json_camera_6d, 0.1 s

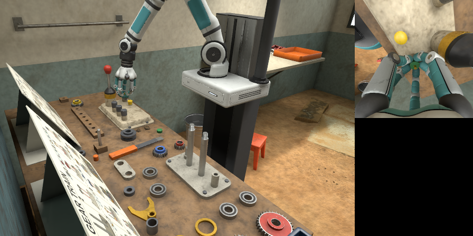R -277 -124 1344, -14 92 37, -74 -34 58, 20, tips 0 -17 146, 16 -11 147, 15 13 147, -5 17 147, -16 -2 145. Base. Camera 572, 4 -89 -45
{"arm": {"position": [-0.277, -0.124, 1.344], "rotation": [-0.656, 0.190, -0.730, -0.742, -0.342, 0.577], "gripper": 0.020, "thumb": [0.000, -0.017, 0.146], "index": [0.016, -0.011, 0.147], "middle": [0.015, 0.013, 0.147], "ring": [-0.005, 0.017, 0.147], "little": [-0.016, -0.002, 0.145]}, "base": [0.000, 0.000, 0.000]}

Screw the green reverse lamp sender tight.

{"arm": {"position": [-0.278, -0.124, 1.343], "rotation": [-0.638, 0.172, -0.751, -0.754, -0.338, 0.563], "gripper": 0.023, "thumb": [0.000, -0.019, 0.145], "index": [0.019, -0.012, 0.146], "middle": [0.017, 0.015, 0.146], "ring": [-0.006, 0.019, 0.146], "little": [-0.018, -0.003, 0.144]}, "base": [0.000, 0.000, 0.000]}
